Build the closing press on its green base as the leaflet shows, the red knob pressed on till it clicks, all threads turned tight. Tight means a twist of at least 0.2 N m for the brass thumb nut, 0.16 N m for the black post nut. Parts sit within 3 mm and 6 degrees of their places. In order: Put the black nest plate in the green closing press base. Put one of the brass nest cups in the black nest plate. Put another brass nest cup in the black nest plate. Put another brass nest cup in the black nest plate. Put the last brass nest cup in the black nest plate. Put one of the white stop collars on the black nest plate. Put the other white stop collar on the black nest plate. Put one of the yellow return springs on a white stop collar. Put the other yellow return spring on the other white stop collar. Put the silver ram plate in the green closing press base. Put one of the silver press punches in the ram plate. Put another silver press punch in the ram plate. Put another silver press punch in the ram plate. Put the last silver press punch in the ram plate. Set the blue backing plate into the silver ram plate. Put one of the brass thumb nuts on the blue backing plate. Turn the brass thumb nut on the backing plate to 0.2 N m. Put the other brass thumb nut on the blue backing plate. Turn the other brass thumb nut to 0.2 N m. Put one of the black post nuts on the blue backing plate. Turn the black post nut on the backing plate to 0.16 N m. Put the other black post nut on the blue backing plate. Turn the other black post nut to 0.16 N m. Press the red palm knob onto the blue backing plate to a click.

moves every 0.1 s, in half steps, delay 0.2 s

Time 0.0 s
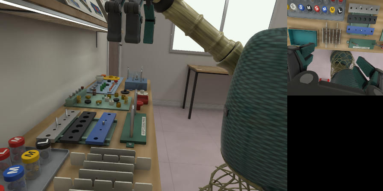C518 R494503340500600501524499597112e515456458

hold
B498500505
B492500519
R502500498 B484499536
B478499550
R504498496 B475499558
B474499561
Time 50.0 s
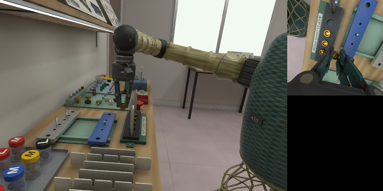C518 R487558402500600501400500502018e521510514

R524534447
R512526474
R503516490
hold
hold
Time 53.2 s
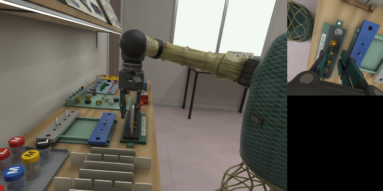C518 R488561398500600500400500501030e520511514

R444496613e553510563
R448498615502500502500e557510563
R454502614501500504500e558510559
R456506613e556514555
R462510599e548512544
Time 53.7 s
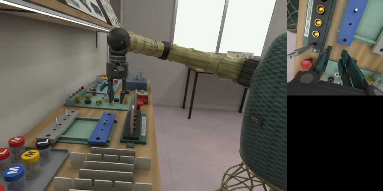C518 R473560430499600500400499501030e536514532

R468518574e530512527
R477520547502502498500
R489518521
R497512506500500500500
hold
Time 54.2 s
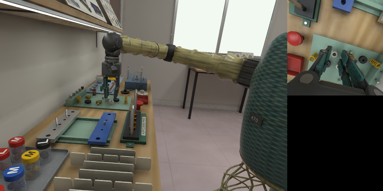C518 R466565448500600500400500502030e543517539

hold
hold
hold
hold
R502508502
R503516505
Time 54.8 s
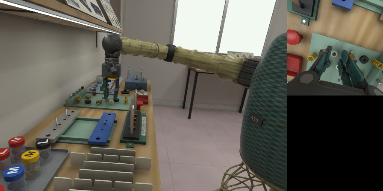C518 R466565448500600500400500502030e544517539

R501522504
R502524502
R500518500
R500510498
hold
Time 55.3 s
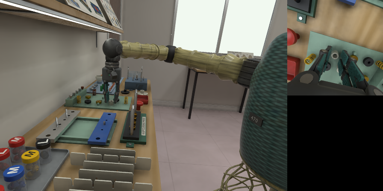C518 R466571449500600500400500502030e544519540

hold
R500498500500500500483
hold
hold
hold
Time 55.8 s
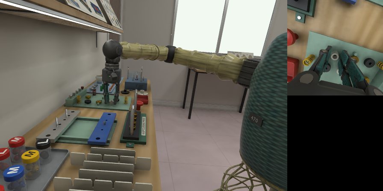C518 R466571449500600500400500502018e544519540

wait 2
R500488498e500502500
R503472496e500498500
R514454490e498488498
R525440480502500502500e500476498
R542428462e499470496
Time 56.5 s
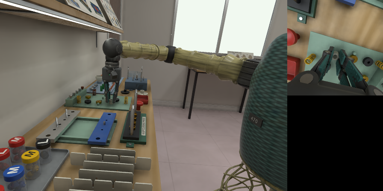C518 R467567448500600500400500502018e544518540

R557422448500500502500e495466491
R564420439498500500500e490464486
R567426435499500496500e481466479
R567438431e476468474
R567452435501498496500e478468474
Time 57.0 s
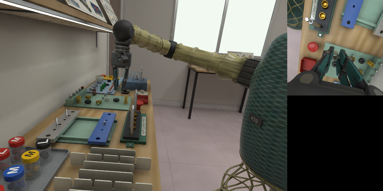C518 R482545434498600500400498502018e542509537

R557476448e481482479
R540500462
R522510477
R510510489
R503506496
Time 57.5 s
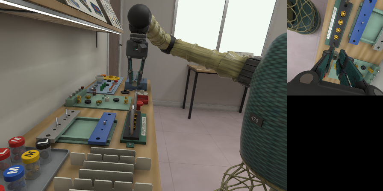C518 R495540422499600500400499501018e538504532

hold
hold
hold
hold
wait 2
R500502498
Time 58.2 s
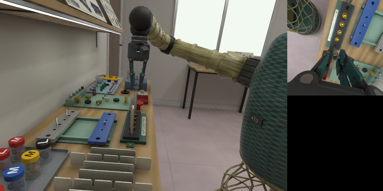C518 R496541422500600500400500501018e538504532

R500506498
R502510498
R502510498
R500510500
R500510500
R500512500
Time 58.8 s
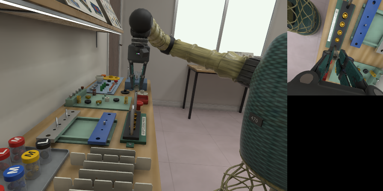C518 R496543422500600500400500501018e538505532

R500512498
R500510498
R500508498
hold
R500502500
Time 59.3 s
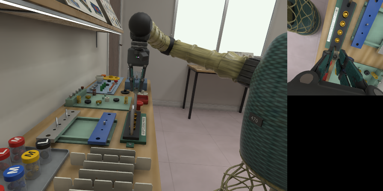C518 R496546422500600500400500501018e538506533

hold
hold
R502512498
R502530498e498520502
R500554500e497532504
R500574500e498534502
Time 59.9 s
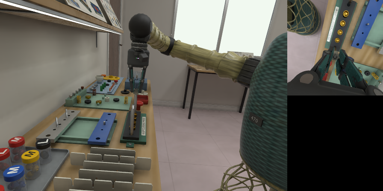C518 R496549422500600500400500501018e538508533

R500574498e499530504
R500562498e500524502
R500540500e500516500
R500520500e500510500
hold
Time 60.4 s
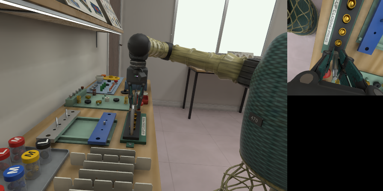C518 R496567422500600500400500501018e538515534

R500500498500502500512
hold
R500500500
hold
R502498500
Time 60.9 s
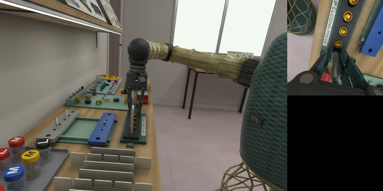C518 R496568421500600500400500502030e538516534

R500488498
R500476502
R501468520498498500500
R499464544498496502494e539500534
R485470569497496504500
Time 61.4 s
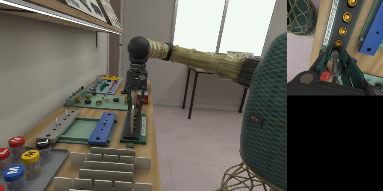C518 R496563423500600499400500502030e540514535

R467480582497496504500
R443490582499496504500
R424498575503496505500e520512515
R410506569505494505500
R407510565505494505500
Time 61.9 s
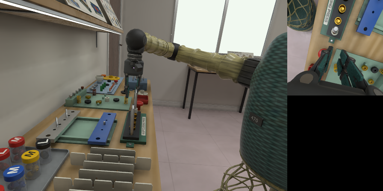C518 R484559444497600498400496497024e551516545

R413514555
R420518544502498500500e483508489
R441520531503498496500e476514484
R461520518501498492500
R479514505501498494500
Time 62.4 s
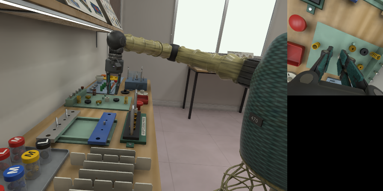C518 R462563459497600500400497494024e548518543

R492508501
hold
R500500498
hold
R500500498
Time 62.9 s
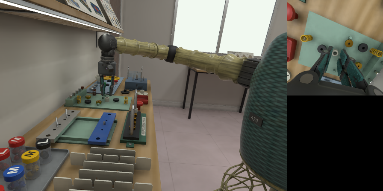C518 R459565460500600500400500493024e546518541

hold
hold
R500506500
R500514500
R502522500
R502522498
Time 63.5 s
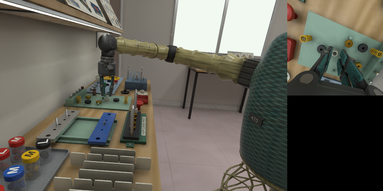C518 R459567460500600500400500493024e546518541

R500516498
R500508498
hold
hold
R500498500500500500489
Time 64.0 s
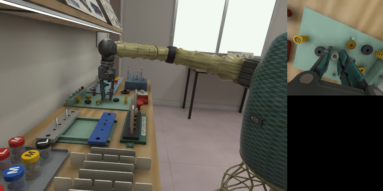C518 R459571460500600500400500493024e547519542

hold
hold
R500500498
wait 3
R500486498
R503472496
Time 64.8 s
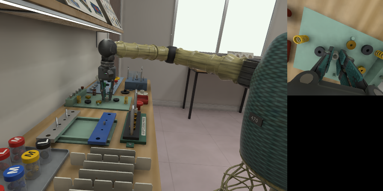C518 R459571460500600500400500493018e547519542

R515464482501500508500
R528462462502502512500e507494505
R541458433500502510500e491492493
R547458406499502504500e473480478
R549458392500502498500e455472461
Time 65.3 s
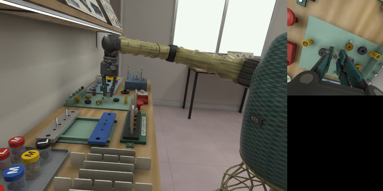C518 R464562452493600501400493494018e547517541

R545458390499504492500e445476451
R543456389497504491500e442470442
R544458387499502492500e441468438
R544458387499502494500e441472434
R542458387499504496500e444470431
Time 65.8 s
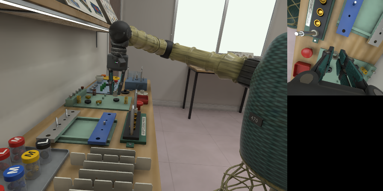C518 R477550422497600501400497497018e532509528

R542460387499504496500e445464423
R542462387e448462419
R541464389500504498500e452464420
R540472397e456470418
R531490416498502500500e466482434
